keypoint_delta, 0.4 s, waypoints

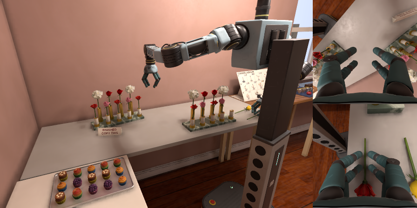R 764 598 1331, -56 79 -24, -37 2 93, 11, tips 19 -13 131, 19 14 131, -19 16 131, -19 -13 131. L -41 306 1166, 0 100 0, -95 0 32, 35, tips 18 25 131, 19 -26 131, -19 -25 131, -19 26 131. Base. Camera 1442, -1 35 94, 100 3 0

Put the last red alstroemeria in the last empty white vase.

R502508501496501510504500490t500508500i500492500m500494500r500508500 L500500500496500501505500498t500501500i500500500m500500500r500500500 B500500500
